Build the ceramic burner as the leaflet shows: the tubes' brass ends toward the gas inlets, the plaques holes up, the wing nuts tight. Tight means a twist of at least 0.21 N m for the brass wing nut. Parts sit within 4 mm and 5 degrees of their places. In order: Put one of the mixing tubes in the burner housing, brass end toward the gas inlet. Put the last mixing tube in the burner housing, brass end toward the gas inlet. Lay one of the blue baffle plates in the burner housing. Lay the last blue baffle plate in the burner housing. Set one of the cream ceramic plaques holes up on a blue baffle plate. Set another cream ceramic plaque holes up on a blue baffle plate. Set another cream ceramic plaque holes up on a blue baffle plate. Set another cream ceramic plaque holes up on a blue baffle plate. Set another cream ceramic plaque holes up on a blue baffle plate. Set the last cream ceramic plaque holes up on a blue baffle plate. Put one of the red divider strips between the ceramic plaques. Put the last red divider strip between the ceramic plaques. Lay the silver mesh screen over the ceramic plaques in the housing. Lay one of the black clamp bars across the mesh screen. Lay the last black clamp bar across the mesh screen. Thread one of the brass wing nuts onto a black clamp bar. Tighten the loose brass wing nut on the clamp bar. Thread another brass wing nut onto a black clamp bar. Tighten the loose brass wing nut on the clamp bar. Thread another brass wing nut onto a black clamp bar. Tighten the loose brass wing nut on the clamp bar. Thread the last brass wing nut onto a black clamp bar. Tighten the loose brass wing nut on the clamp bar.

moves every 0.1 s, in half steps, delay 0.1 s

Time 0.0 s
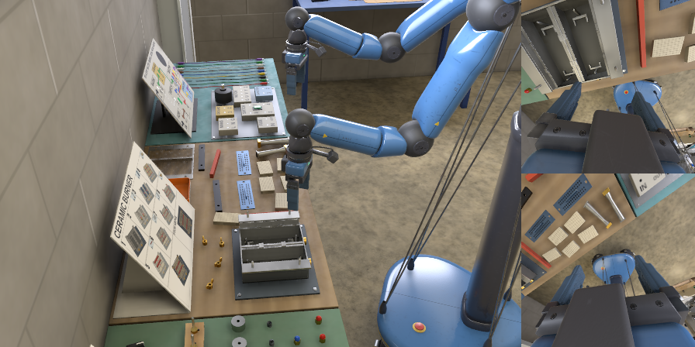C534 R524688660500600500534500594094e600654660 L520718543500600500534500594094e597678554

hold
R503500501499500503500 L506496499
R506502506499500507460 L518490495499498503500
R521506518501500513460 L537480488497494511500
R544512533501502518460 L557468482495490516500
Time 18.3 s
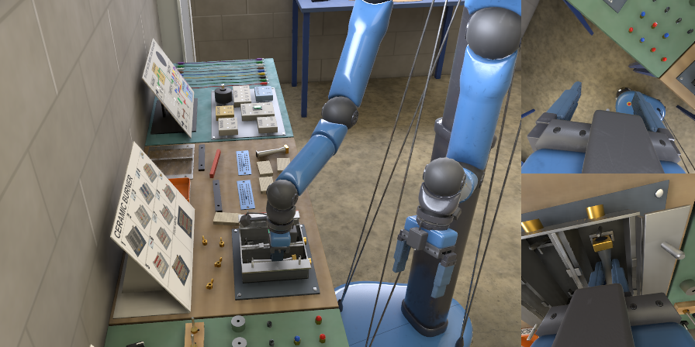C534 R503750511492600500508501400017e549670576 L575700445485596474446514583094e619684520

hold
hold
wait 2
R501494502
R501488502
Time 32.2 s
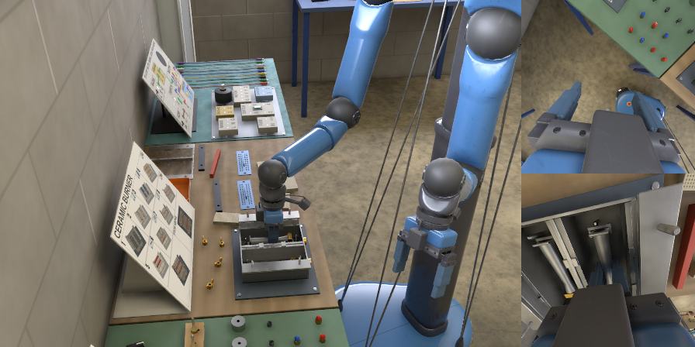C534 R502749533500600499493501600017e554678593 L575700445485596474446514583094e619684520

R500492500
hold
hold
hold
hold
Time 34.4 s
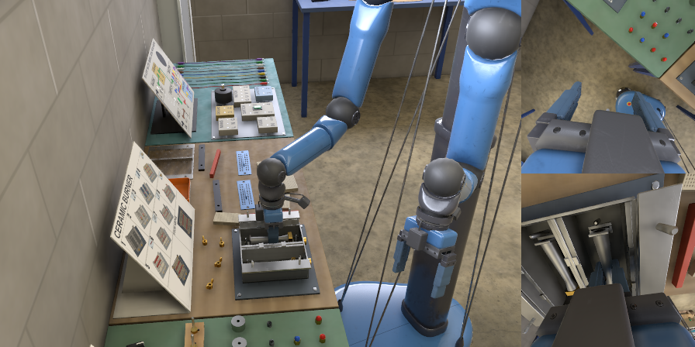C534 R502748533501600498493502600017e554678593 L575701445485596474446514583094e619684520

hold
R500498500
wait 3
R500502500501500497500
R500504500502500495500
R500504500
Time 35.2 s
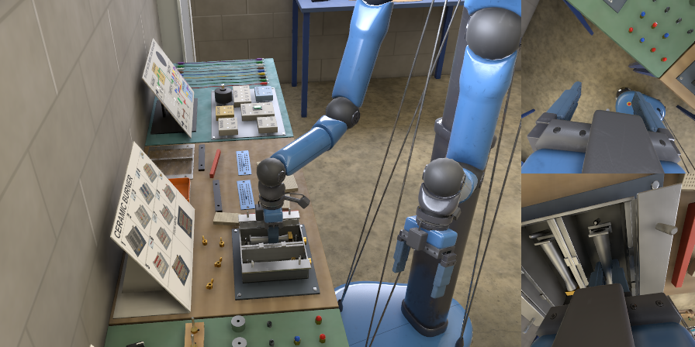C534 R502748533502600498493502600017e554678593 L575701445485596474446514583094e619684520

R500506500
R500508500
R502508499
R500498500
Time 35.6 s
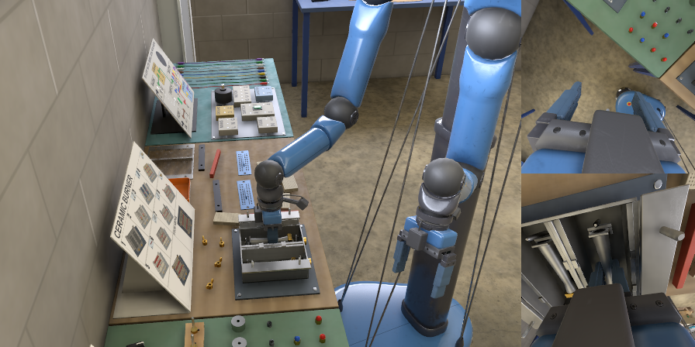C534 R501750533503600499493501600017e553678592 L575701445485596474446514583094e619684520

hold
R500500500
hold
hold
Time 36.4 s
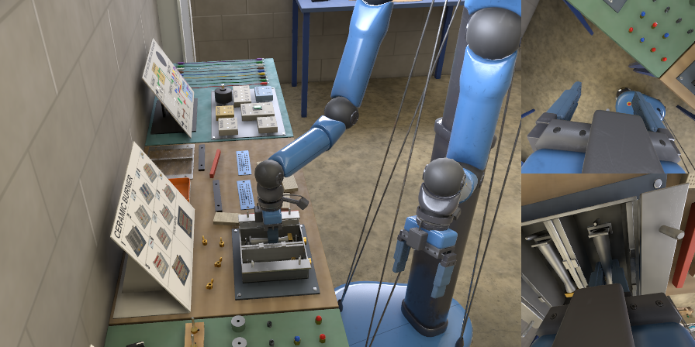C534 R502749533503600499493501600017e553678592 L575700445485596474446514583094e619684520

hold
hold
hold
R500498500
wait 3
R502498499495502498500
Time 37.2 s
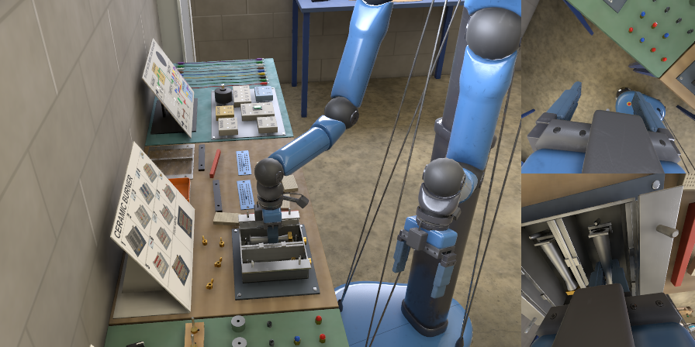C534 R502748533503600499493501600017e553678592 L575701445485596474446514583094e619684520

R502498499490502499500
R500500500492500498500
R500500500495500498500
R500502500
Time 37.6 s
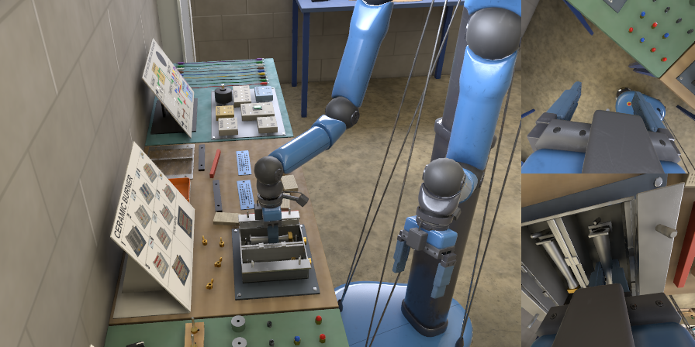C534 R502748533505600494493506600017e554678594 L575701445485596474446514583094e619684520

R500506500
R500508500
R500508500
R500508500
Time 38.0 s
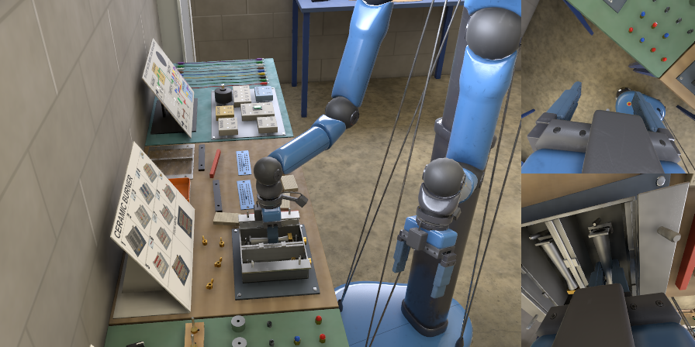C534 R502749533505600493494507600017e554678594 L575701445485596474446514583094e619684520

R500506500
R500504500
hold
R502500499
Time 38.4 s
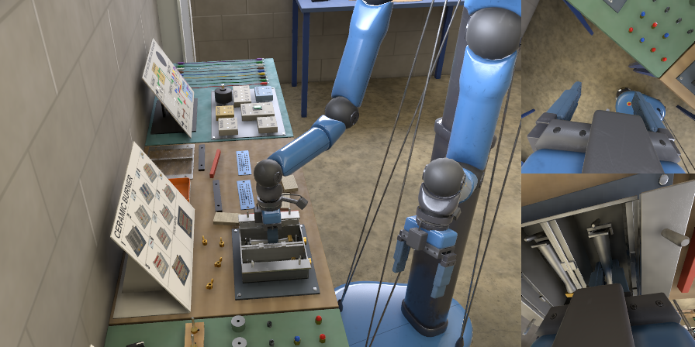C534 R502751533505600493494507600017e553678594 L575701445485596474446514583094e619684520

R502500499500500500510
R500500500500500500508
hold
hold
hold
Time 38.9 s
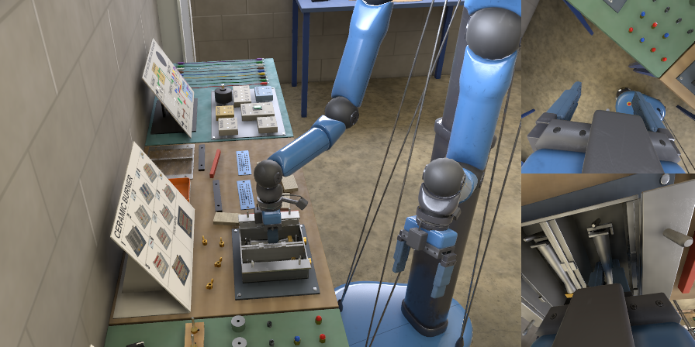C534 R502751533505600493493507600025e553678594 L575701445485596474446514583094e619684520

hold
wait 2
R501486502
R501468502
R500440500
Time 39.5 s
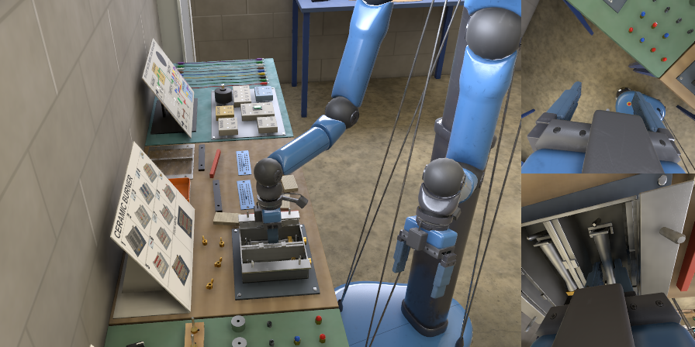C534 R502748533505600493493508599025e554679594 L575701445485596474446514583094e619684520

R499418503500504500496
R492408518502518499500
R481410540503532498500
R465436565505546497500
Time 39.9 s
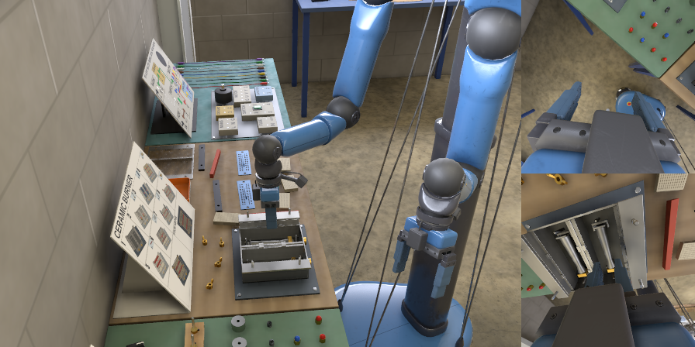C534 R500731536504600493503507600023e555679596 L575701445485596474446514583094e619684520

R454468585507556496500
R452490595506560499500
R454502599506560499500
R460512600506558499500
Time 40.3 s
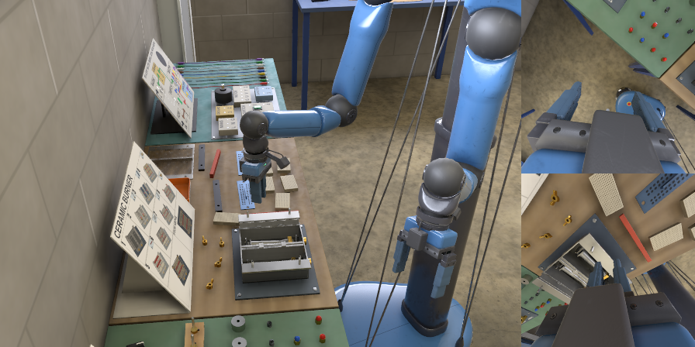C534 R491724554503600495544503590021e554680601 L575701445485596474446514583094e619684520

R466520599504558500500
R473528600504560500500
R478534599505560502500
R482542599505558502500
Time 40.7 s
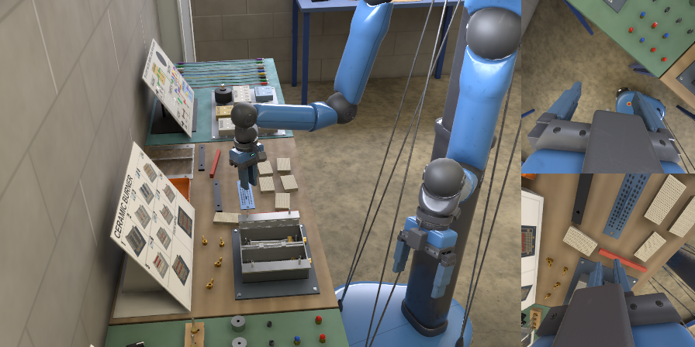C534 R484729577502600497579500561021e555682608 L575701445485596474446514583094e619684520

R484546594505558502500
R488550582504552503500
R491552567504544503500
R496544541503530501500
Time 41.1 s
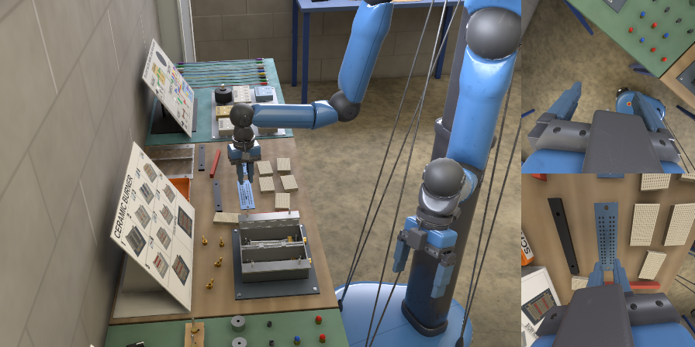C534 R481741598500600499598500520021e559683614 L575700445485596474446514583094e619684520

R498532517501518502500
R498516505
hold
hold
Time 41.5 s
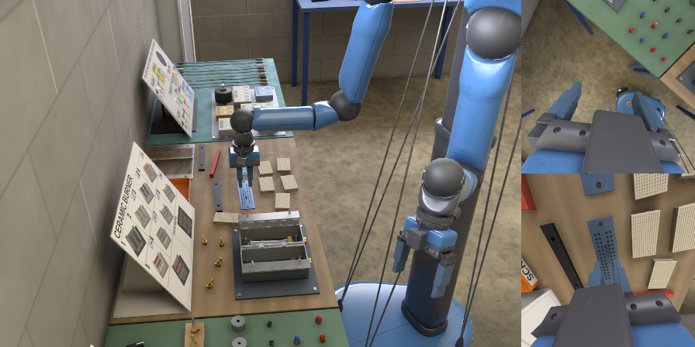C534 R480746600500600500599500512021e559683614 L575701445485596474446514583094e619684520

hold
hold
R501510497
R501520497502500499500
R499528498
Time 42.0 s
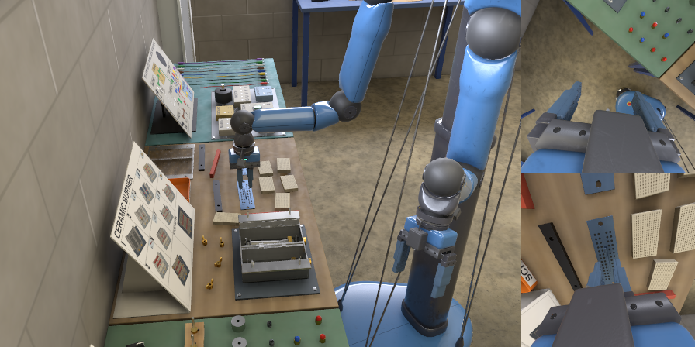C534 R480747600500600500599500512021e559683614 L575701445485596474446514583094e619684520

R499532498
R500526500
R500514500
R500506500
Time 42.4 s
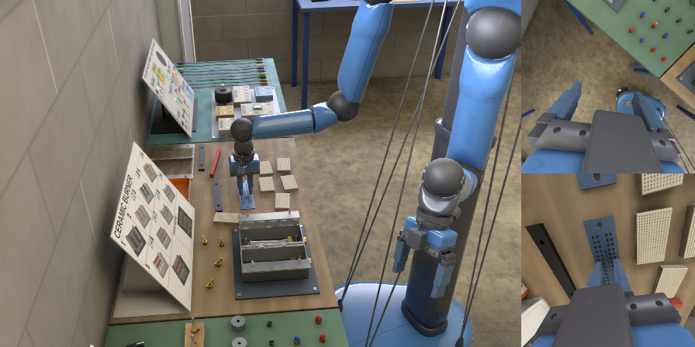C534 R480753600500600501599500512021e558683614 L575701445485596474446514583094e619684520

hold
hold
R500498500500500500479
hold
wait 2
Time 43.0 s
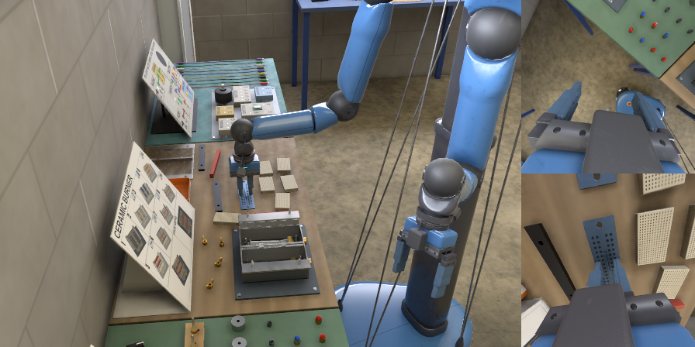C534 R480754600500600501599500512021e558682614 L575701445485596474446514583094e619684520

hold
hold
R500498500
R500486500500498500500
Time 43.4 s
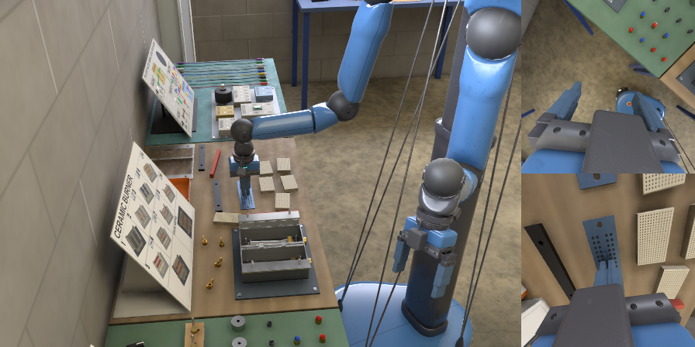C534 R480754600500600501599500512003e558682614 L575701445485596474446514583094e619684520

R500468500500496500500
R501440493500490500500
R501418481499480498500
R502412455499466498500
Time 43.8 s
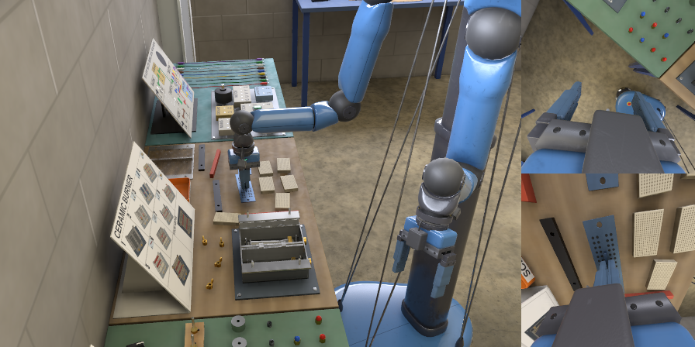C534 R480744598500600500598500518003e559683614 L575701445485596474446514583094e619684520

R501418428500456500500
R501438408500452500500
R502456393499450498500
R507470386499450498500
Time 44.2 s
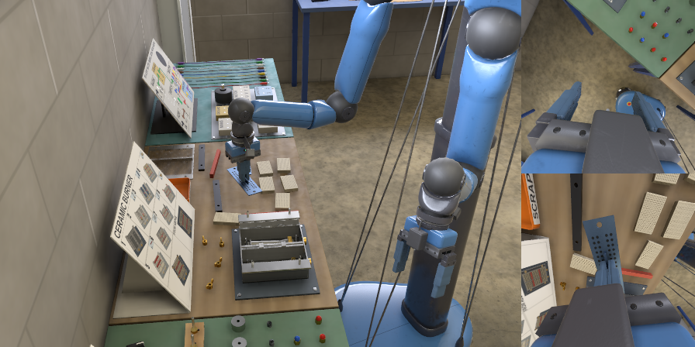C534 R481728582500600500587500550003e555682610 L575700445485596474446514583094e619684520

R512478386499450498500
R519482386500450500500
R526484387498450501500
R532488388497452499500
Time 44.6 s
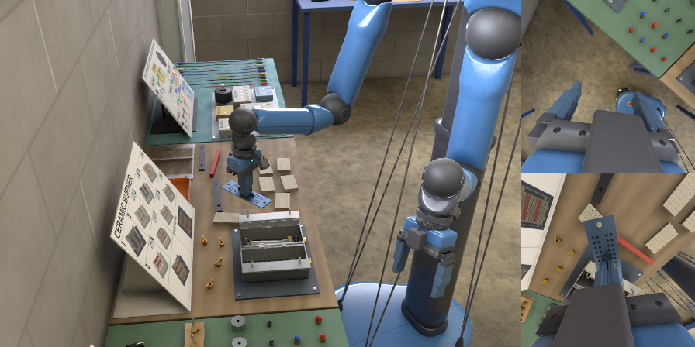C534 R484723556500600501561499579003e550679601 L575701445485596474446514583094e619684520

R537492390499452498500
R544498393500452500500
R549502395498450501500
R550512397498450501500
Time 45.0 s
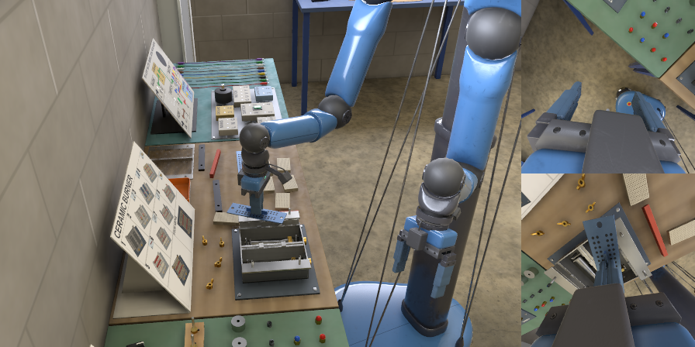C534 R492723532500600501528499596003e547675589 L575701445485596474446514583094e619684520

R547526403498454501500
R537548427497464499500
R522564453499474498500
R511556478500486500500
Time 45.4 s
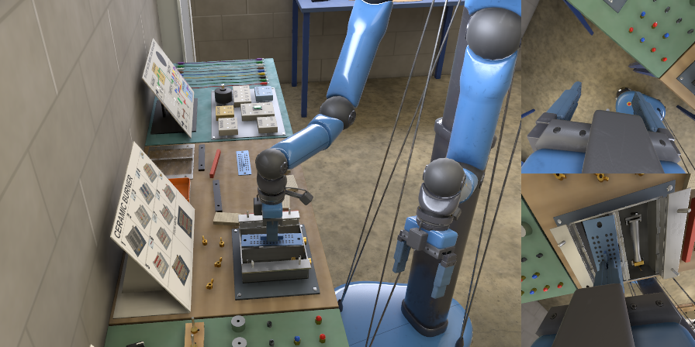C534 R502731513500600501496499600003e548671579 L575701445485596474446514583094e619684520

R502536495498494501500
R499518503
R499506503
hold
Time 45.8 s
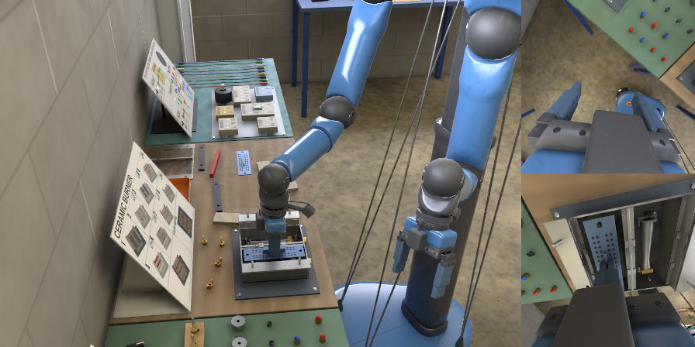C534 R502738511500600500491500600003e548670576 L575701445485596474446514583094e619684520

R500500500
hold
hold
hold
R499500503
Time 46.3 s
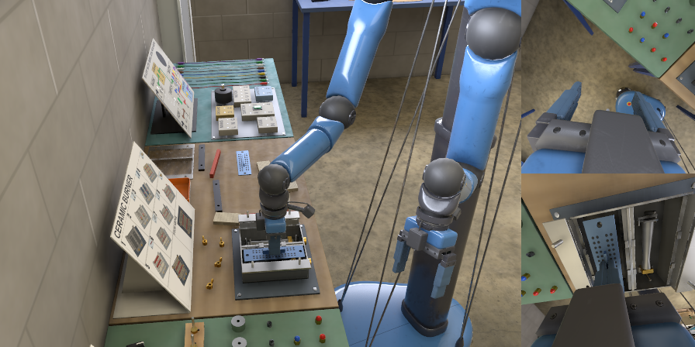C534 R502738511500600500491500600003e548669576 L575701445485596474446514583094e619684520

R499504503500502500500
R500508500
R500508500
R500508500
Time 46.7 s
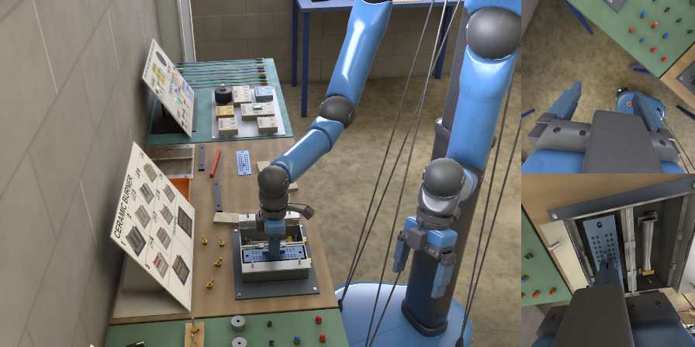C534 R502739512500600500492500600003e547669576 L575701445485596474446514583094e619684520

R500510500
R500510500
R500508500
R500508500
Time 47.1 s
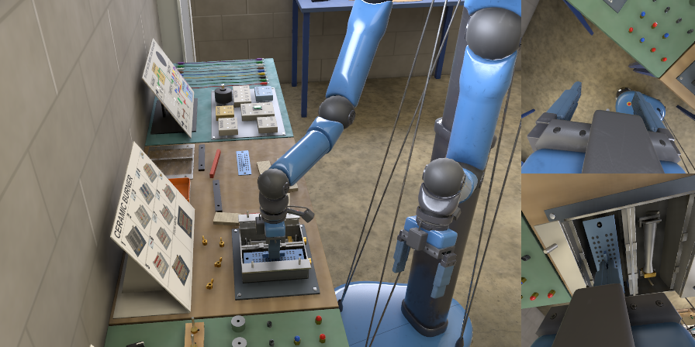C534 R502742512500600500492500600003e547669576 L575701445485596474446514583094e619684520

R500510500
R500510500
R500510500
R500508500
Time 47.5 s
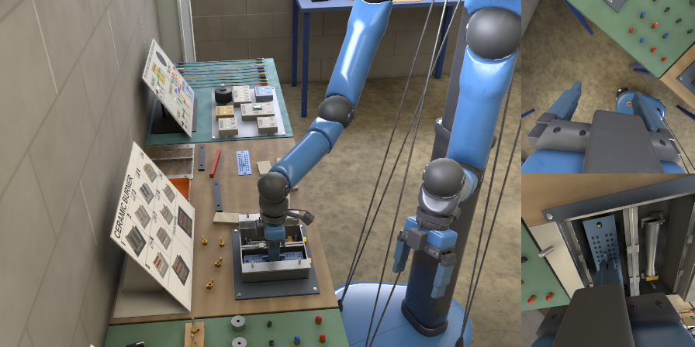C534 R502744511500600500492500600003e547669575 L575701445485596474446514583094e619684520

R500504500
hold
R500502500
R500502500499500498511
hold
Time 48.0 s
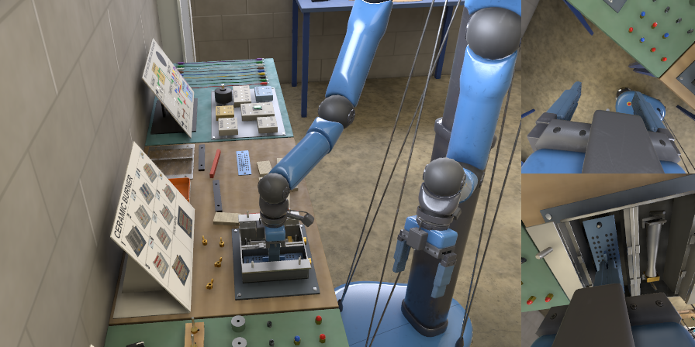C534 R502745511500600500492500600003e547668575 L575700445485596474446514583094e619684520

hold
hold
hold
hold
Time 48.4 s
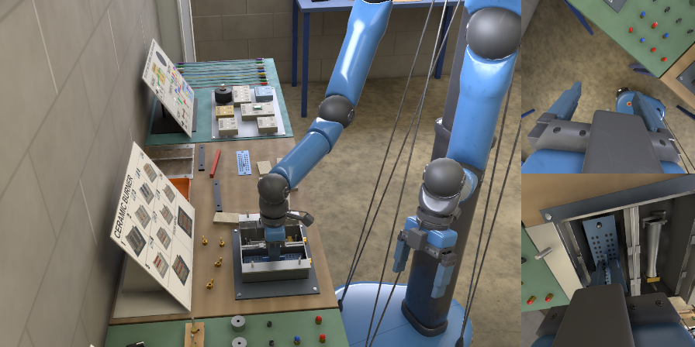C534 R502745511500600500492500600014e547669575 L575701445485596474446514583094e619684520

hold
hold
hold
R501484502
R501464502500502500507
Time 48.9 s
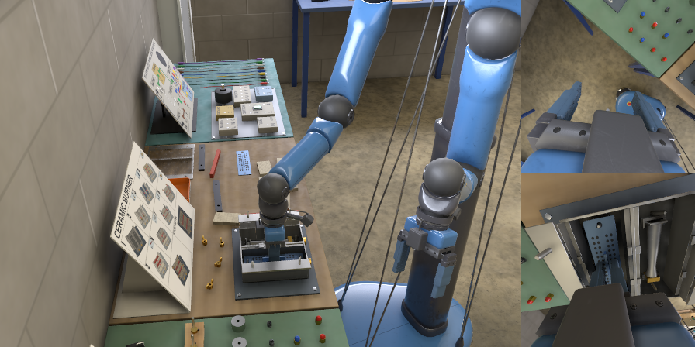C534 R502745511500600500492500600014e547668575 L575701445485596474446514583094e619684520

R500432504500506500500
R497408515500510500500
R490414551500522500500
R483432589502532499500
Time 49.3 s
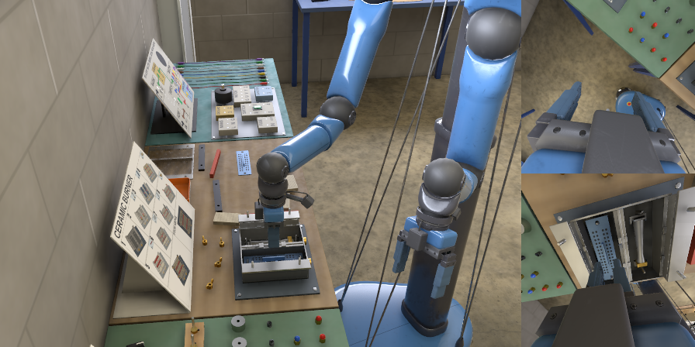C534 R501729514500600499499501600021e548671578 L575701445485596474446514583094e619684520

R479464615502538499500
R476492626502540499500
R477510627502540499500
R477518627502540499500
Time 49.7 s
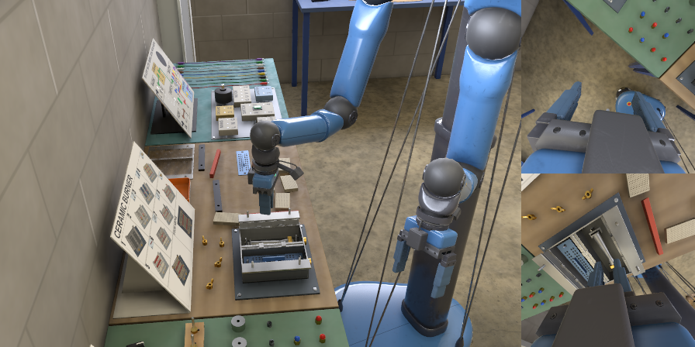C534 R497722539500600499527501596021e552678593 L575701445485596474446514583094e619684520

R477522627503540501500
R477522627501540502500
R477520627500540500500
R477520627502540499500
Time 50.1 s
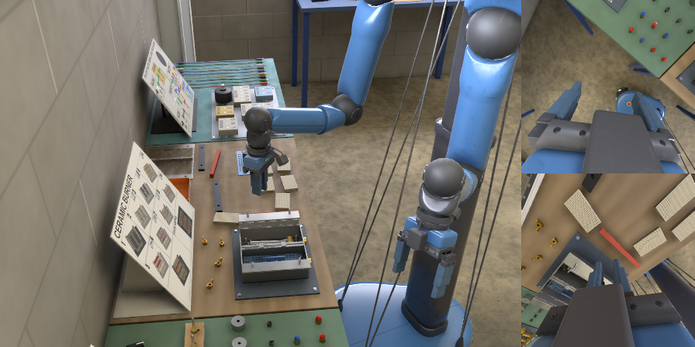C534 R492727567500600499555501584021e559682607 L575701445485596474446514583094e619684520

R476520626503540501500
R476522626503540501500
R476522626503540501500
R476520626503540501500
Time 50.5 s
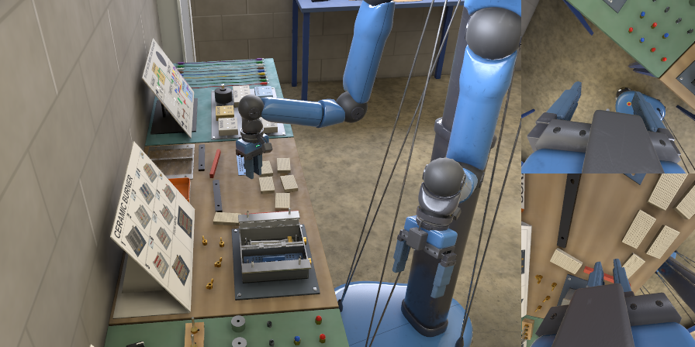C534 R487731595500600499578500563021e564683614 L575700445485596474446514583094e619684520

R477520627503540501500
R477520627500540500500
R476522626501540502500
R476526626503538501500
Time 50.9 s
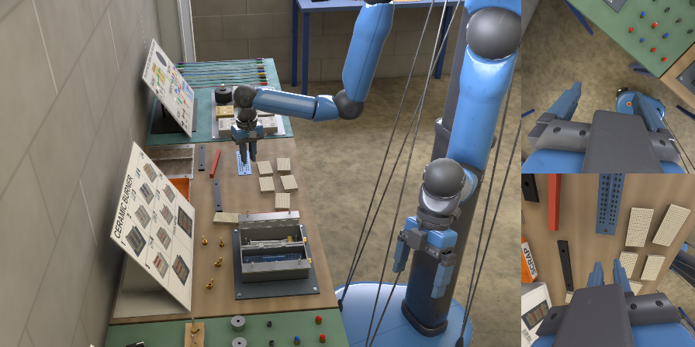C534 R482735623500600499593500537021e562683618 L575701445485596474446514583094e619684520

R478532617503536501500
R480536600503532501500
R489534566502520499500
R494528535502510499500
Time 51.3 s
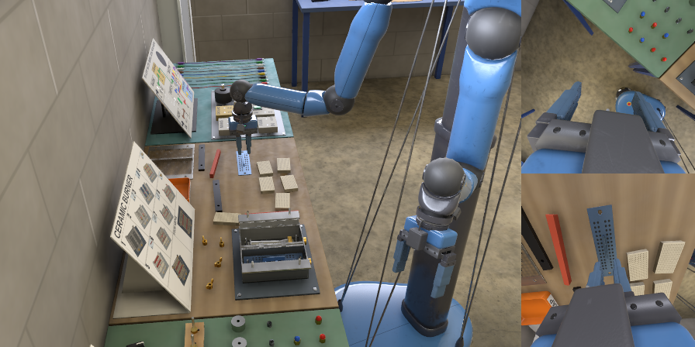C534 R478743646500600500599500513021e555682623 L575700445485596474446514583094e619684520

R497518515501506502500
R499506503501502502500
hold
hold
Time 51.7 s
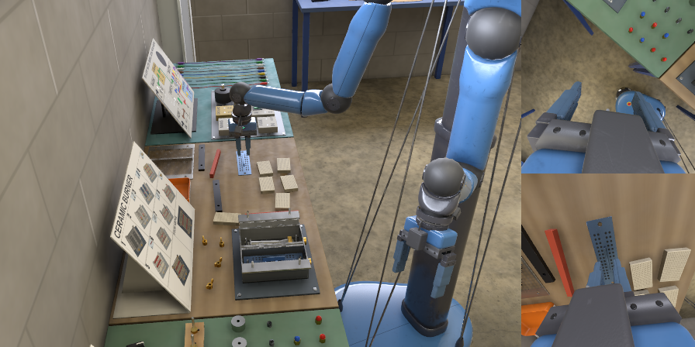C534 R478746649500600500600500509021e553681625 L575701445485596474446514583094e619684520

hold
R499510498
R498522497
R498528497
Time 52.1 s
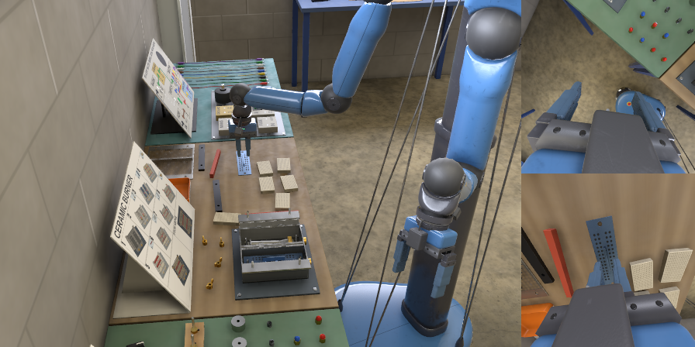C534 R477748648500600500600500509021e553681625 L575700445485596474446514583094e619684520

R499530498
R500524500
R500516500
hold
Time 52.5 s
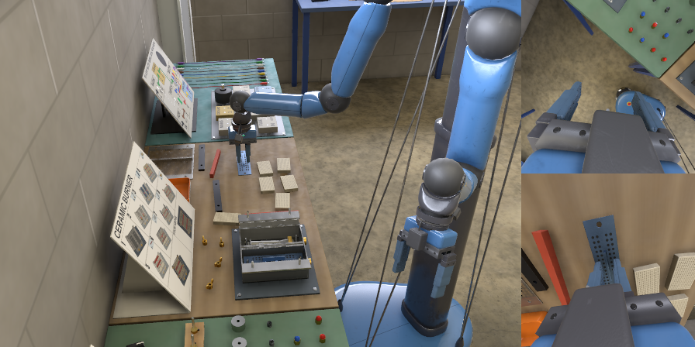C534 R477753648500600500600500509021e552681625 L575701445485596474446514583094e619684520

hold
hold
R500500500500500500479
hold
hold
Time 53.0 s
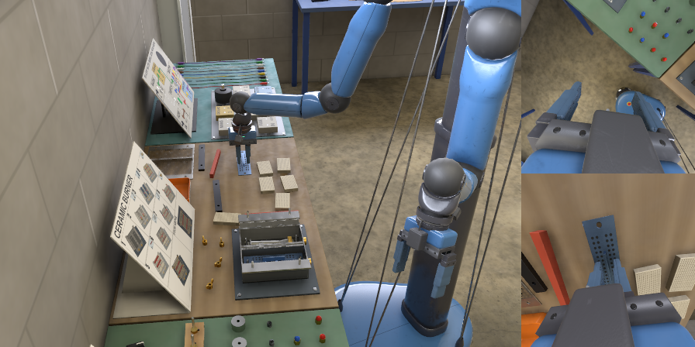C534 R477754648500600500600500509020e552681625 L575701445485596474446514583094e619684520

hold
hold
hold
R500492500
R500476500500498500500
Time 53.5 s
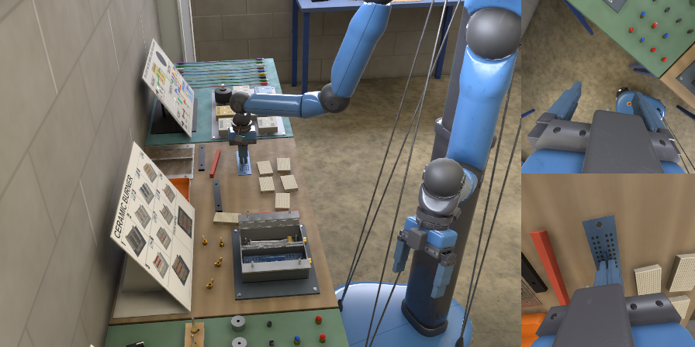C534 R477754648500600500600500509003e552681625 L575701445485596474446514583094e619684520

R503458485500492500500
R509444458500484500500
R517442428500476500500
R521450401500466500500
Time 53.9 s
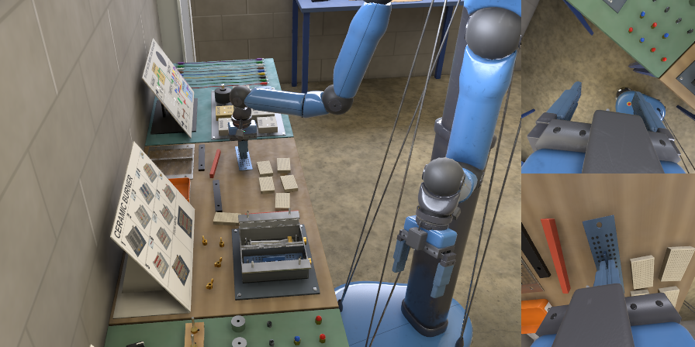C534 R478746644500600500599500516003e555682623 L575700445485596474446514583094e619684520

R524462388499458498500
R526468382499454498500
R523472382499454498500
R523474382499456498500
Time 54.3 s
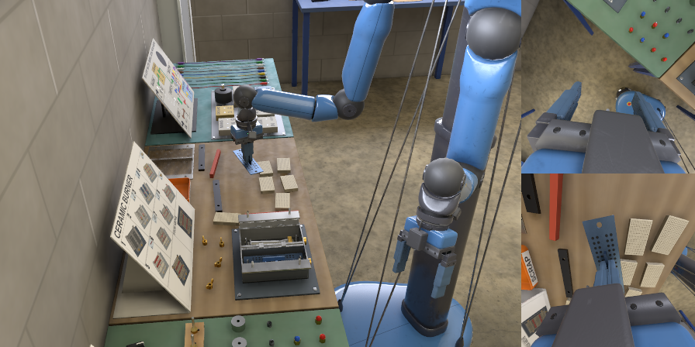C534 R483736620500600501590500544003e563683618 L575701445485596474446514583094e619684520

R524474383497456499500
R524474383497456499500
R526474382499456498500
R525472381500456500500
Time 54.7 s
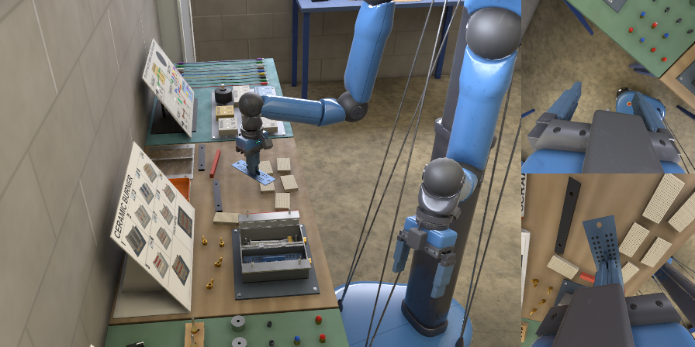C534 R488730594500600501569500572003e564684614 L575700445485596474446514583094e619684520

R523472382498454501500
R523472382497454499500
R523476382499456498500
R524480379499456498500
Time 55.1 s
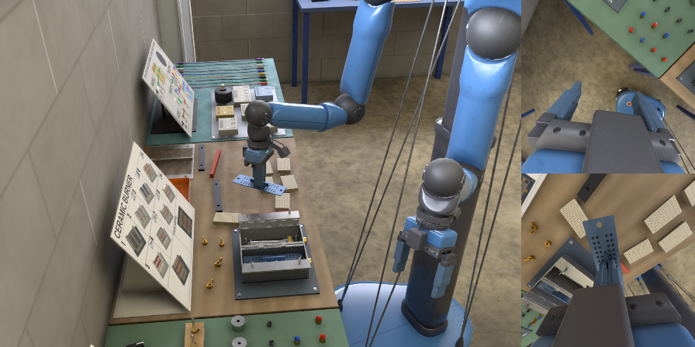C534 R493724568499600500541500591003e561683608 L575701445485596474446514583094e619684520

R525492381499456498500
R524510383497456499500
R519538402498460501500
R512570436498470501500
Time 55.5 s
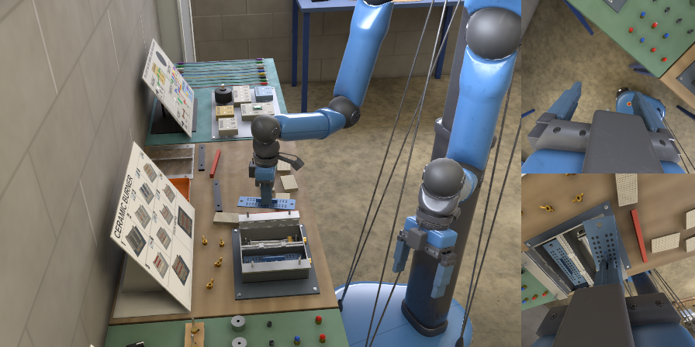C534 R498723542500600500508500600003e555679597 L575701445485596474446514583094e619684520

R507574467497480499500
R502550487
R501528497500496500500
R501514502
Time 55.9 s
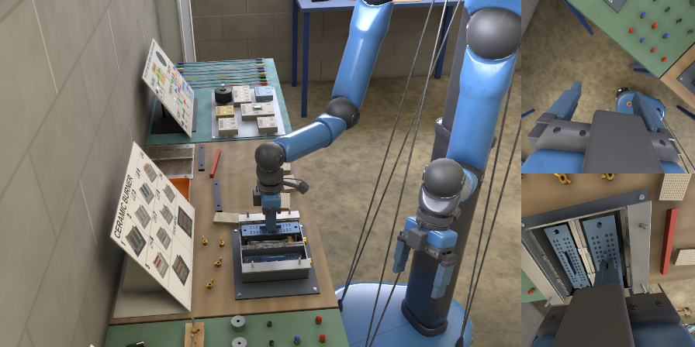C534 R500736533500600500492500600003e554678593 L575701445485596474446514583094e619684520

R500504500
R500502500
hold
hold
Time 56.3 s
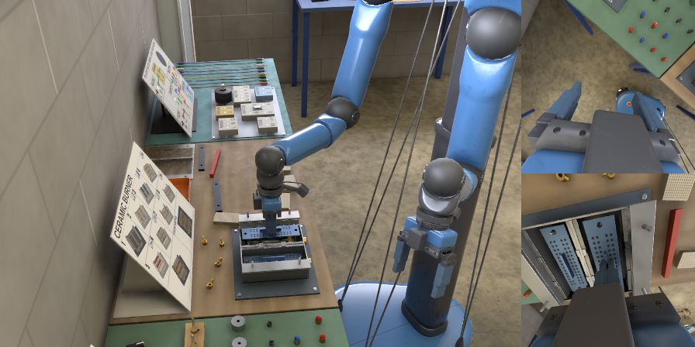C534 R500738533500600500491500600003e554678592 L575701445485596474446514583094e619684520

hold
hold
R500500500498502501500
R503502501
R503506501
